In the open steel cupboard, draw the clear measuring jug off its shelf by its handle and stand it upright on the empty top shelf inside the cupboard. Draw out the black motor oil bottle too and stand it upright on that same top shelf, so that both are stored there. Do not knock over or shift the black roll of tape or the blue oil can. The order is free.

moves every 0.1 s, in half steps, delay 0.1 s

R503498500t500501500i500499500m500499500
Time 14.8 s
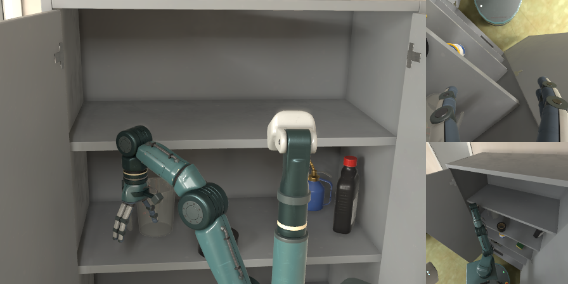C518 R458656566501600500437500422106t500437622i510562623m490562623e500628539

R517500503504498496500t500503501i500498501m500498501
R538502508509494489500t500511504i500492503m500492503
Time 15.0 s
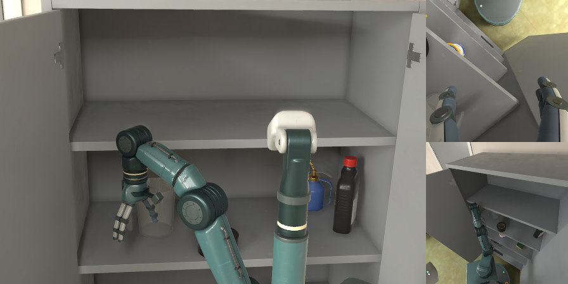C518 R459656566502600501438502422106t500438623i510562623m490562623e500627539

R563502516513488482500t500503501i500498501m500498501
R583504522517482475500t500510503i500492502m500492502
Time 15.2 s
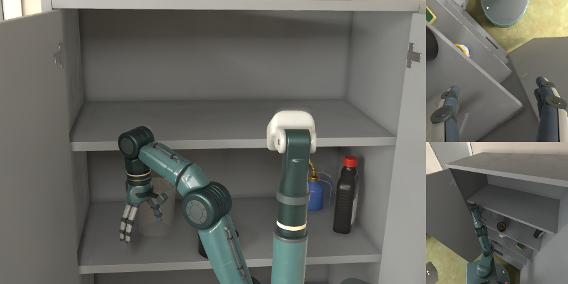C518 R465656568508599506441510420101t500443625i510558625m490558625e504626537

R596506527519480468500t500516503i500487503m500487503
R600506528519480465500t500519503i500485503m500485503
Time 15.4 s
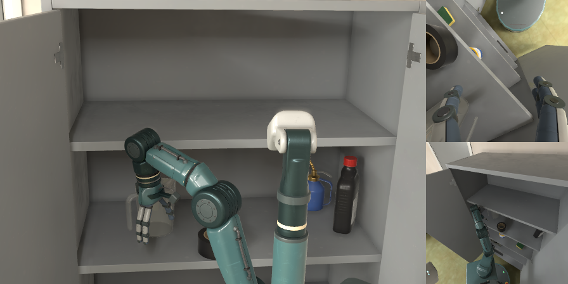C518 R475657571519597514449522417091t500448626i510554626m490554626e510624535

R600506531517480463500t500494498i500505498m500505498
R599508535515480463500t500497499i500502499m500502499
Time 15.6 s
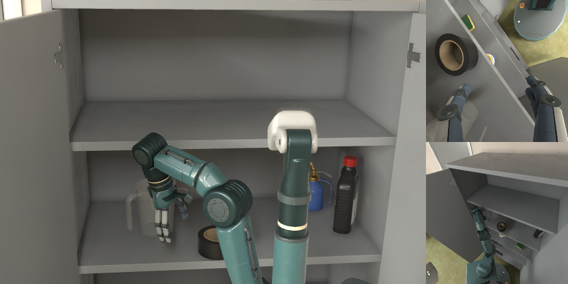C518 R484657574527594520457531415075t500457627i510547628m490547628e513624535

R597510537513480462500t500484495i500512496m500512496
R599510538512480461500
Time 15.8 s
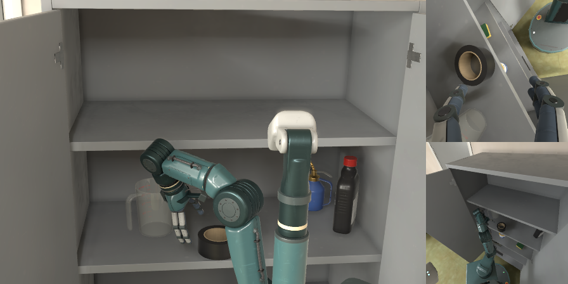C518 R494658578538588528469541414088t500450626i510552626m490552626e519623533

R597508539509480461500
R597508539509480461500
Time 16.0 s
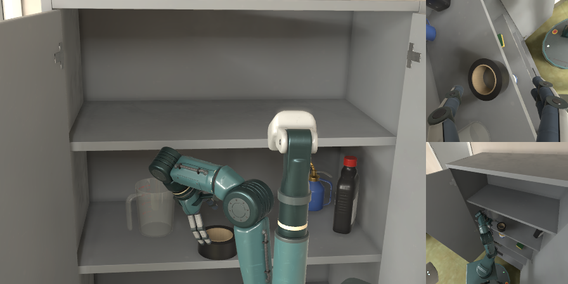C518 R508659584551578536485549414101t500442623i510558624m490558624e527622532

R596510541508482459500
R596508541506482458500
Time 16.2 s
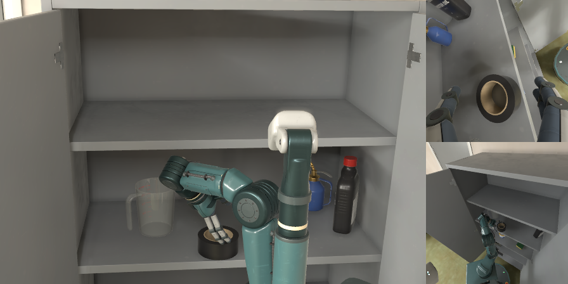C518 R516660587557571541496552415103t500441623i510558624m490558624e529622531

R596508541506480458500
R596508541506480458500
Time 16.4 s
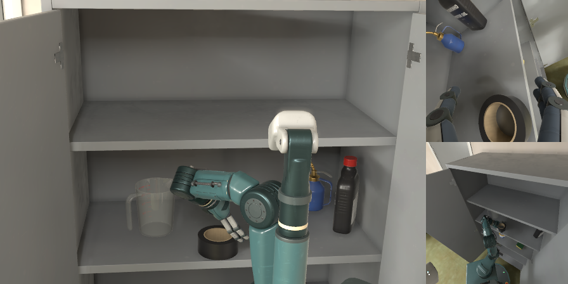C518 R529661593566557548514553417104t500441622i510559624m490559624e536622530

R597506539503482458500
R597506539502482456500
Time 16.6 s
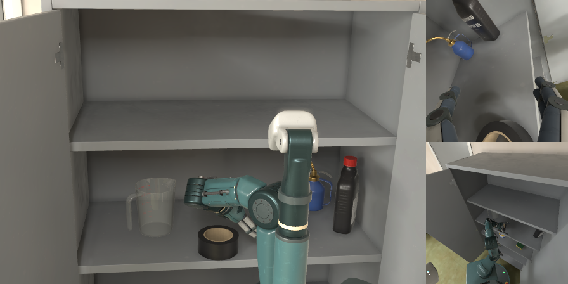C518 R540662598571546554529551419104t500441622i510559624m490559624e540622529

R597504539502480456500
R599504538501478455500
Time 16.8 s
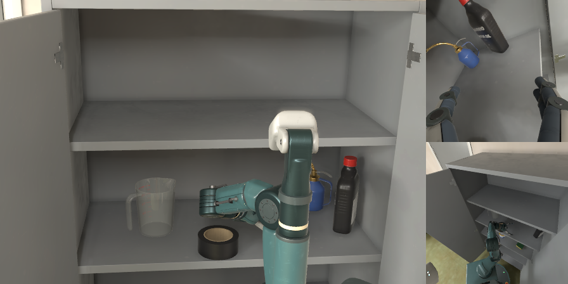C518 R551662603573533559543545422104t500441622i510559624m490559624e544622528

R599502535498480455500
R599502532495480455500
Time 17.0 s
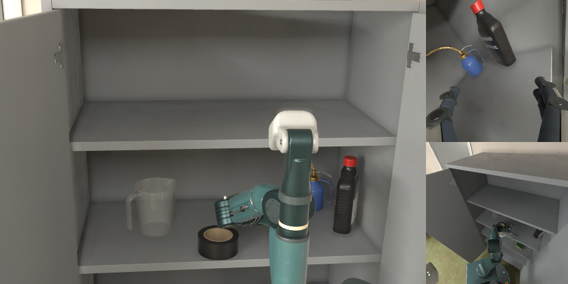C518 R561662607573521565556536425104t500441622i510559624m490559624e547622528

R597502528493478456500e545502503
R592502522492478457500e551504501
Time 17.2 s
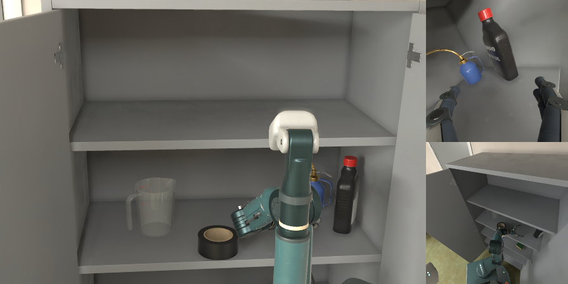C518 R572662610570511570567523429104t500441622i510559624m490559624e552622528

R582500515491480465500
R564498511492484472500
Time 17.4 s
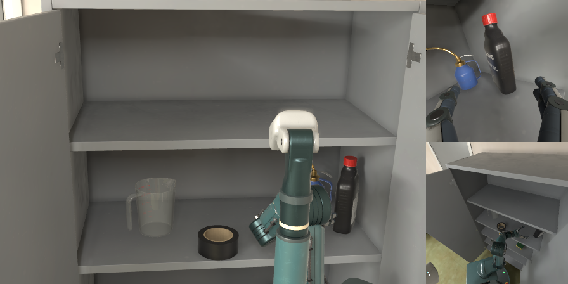C518 R579663612567505574573514433104t500441622i510559624m490559624e554622528

R541498505495488480500
R523500503496492487500
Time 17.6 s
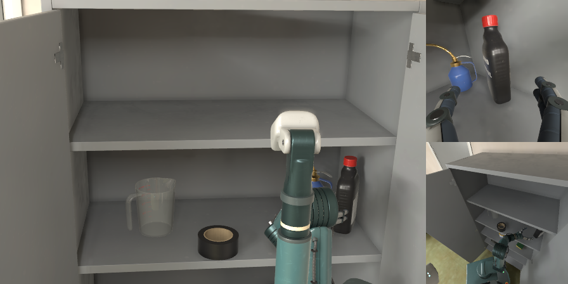C518 R586662613563501577577505437104t500441622i510559624m490559624e558623528

R511500500496496493500
hold
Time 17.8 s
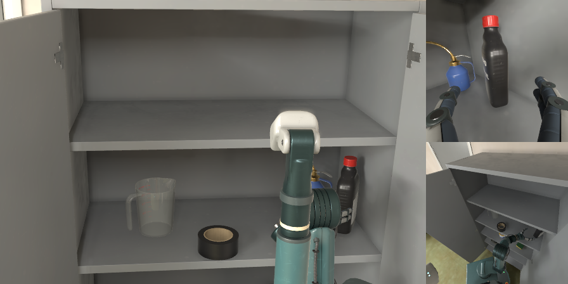C518 R588663613561500579579501439104t500441622i510559624m490559624e560623527

hold
hold
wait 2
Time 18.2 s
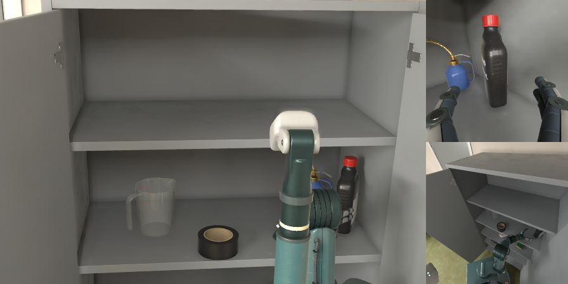C518 R588663613561501579579500439104t500441622i510559624m490559624e560623527

R494496500
hold
hold
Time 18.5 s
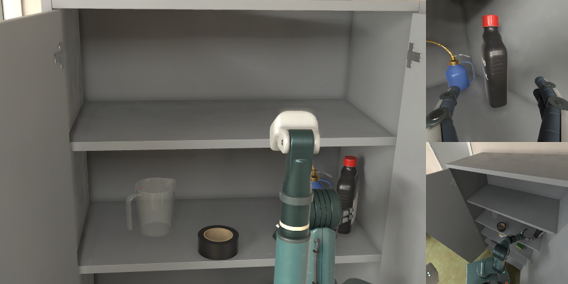C518 R588662613561501579579500439104t500441622i510559624m490559624e560623527

R497500500t500501500
R504500507501498499500t500510500i500492500m500492500
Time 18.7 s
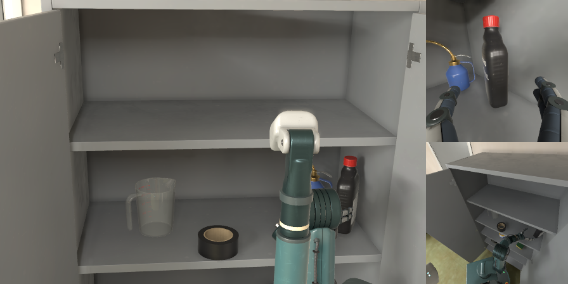C518 R588662613561501579579500439104t500441622i510559624m490559624e560623527

R513500519501496499500t500512500i500489500m500489500
R521502530500494500500i500489500m500489500
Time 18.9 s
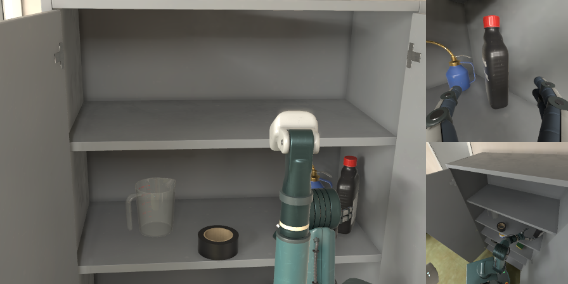C518 R589662616560500580580500440090t500448623i510552624m490552624e560623528

R526502536501492501500t500500501i500501500m500501500
R531502543501490499500t500508501i500494501m500494501
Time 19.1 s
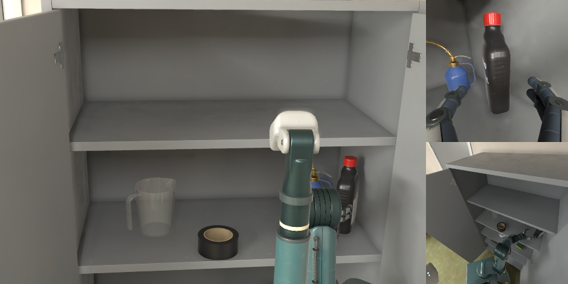C518 R591663619558500581581500442082t500452622i510548624m490548624e561624529

R535504547501492499500t500499499i500498499m500498499e509508535
R533502548500494500500t500500499i500497499m500497499e507508541
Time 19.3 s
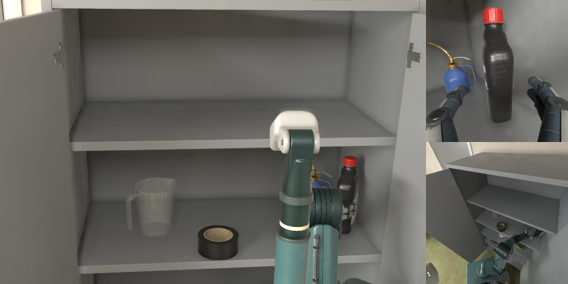C518 R595663624556499583583500444081t500453624i510548624m490548624e563625532

R529500550t500498499i500501499m500501499e509512538
R526498547t500512500i500492500m500492500e514516537
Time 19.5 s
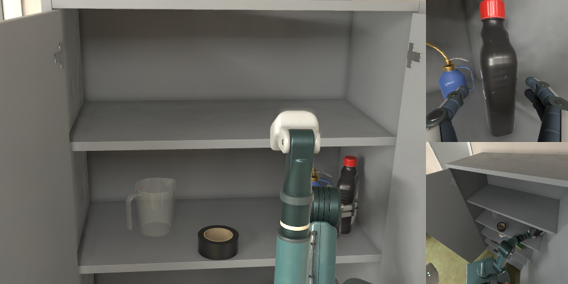C518 R600663631554500584584500446081t500452622i510547623m490547623e564626539

R524498541t500501500i500499500m500499500
R519498531
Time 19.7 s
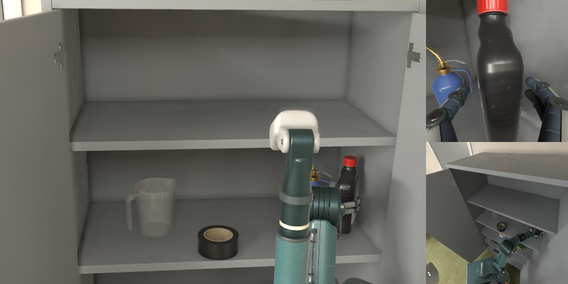C518 R602663635554500584584500446073t500457623i510544623m490544623e565627541

R514498523i500503500m500503500
R506498511
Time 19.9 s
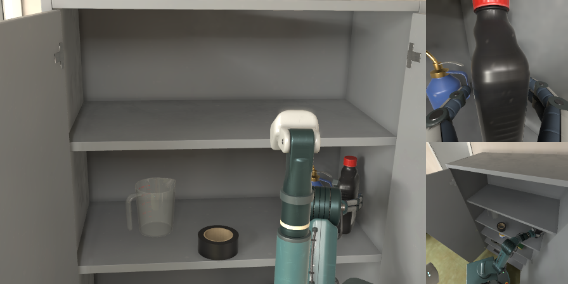C518 R605663638554500584584500446076t500455623i510544623m490544623e566629544

hold
Ri500501500m500501500
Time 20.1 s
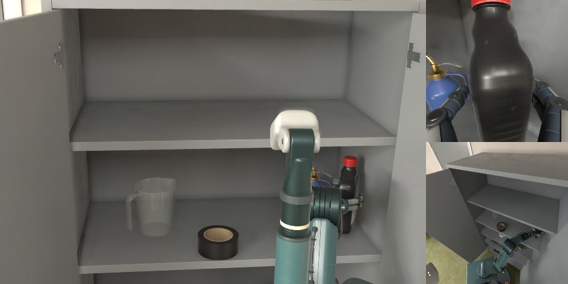C518 R605663639554500584584500446078t500453622i510545623m490545623e567629545

hold
Rt500506500i500496500m500496500
Rt500513500i500489500m500489500
Rt500512500i500489500m500489500
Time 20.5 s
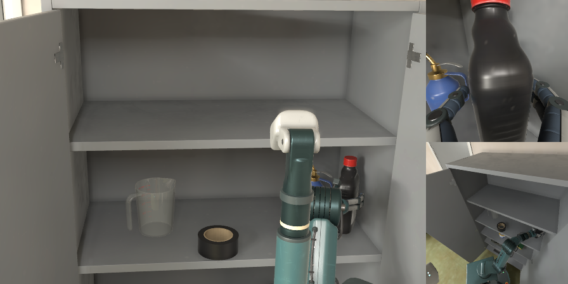C518 R605663639554500584584500446075t500455622i510544623m490544623e567629545

Ri500489500m500489500
Rt500504500i500488500m500488500
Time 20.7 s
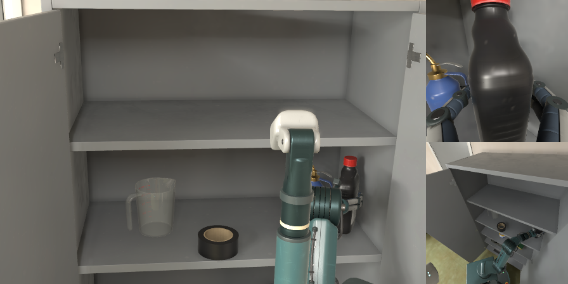C518 R605663639554500584584500446059t500464623i510537623m490537623e567629545

Rt500495500i500499500m500499500
Rt500505499i500494499m500494499
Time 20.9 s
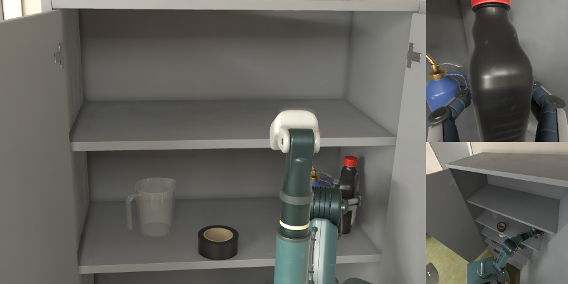C518 R605663639554500584584500446055t500464623i510533624m490533624e567629545

Rt500518497i500488498m500488498
Rt500522496i500483497m500483497
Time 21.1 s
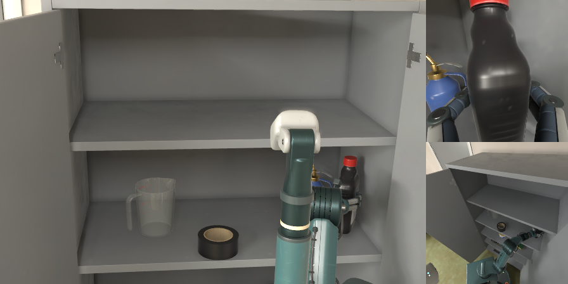C518 R605663639554500584584500446056t500462623i510533624m490533624e567629545

Ri500483497m500483497
Rt500525493i500476494m500476494
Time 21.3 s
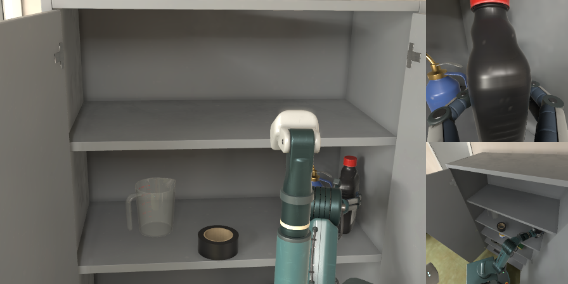C518 R605663639554500584584500446052t500465622i510532623m490532623e567629545

Rt500526493
hold
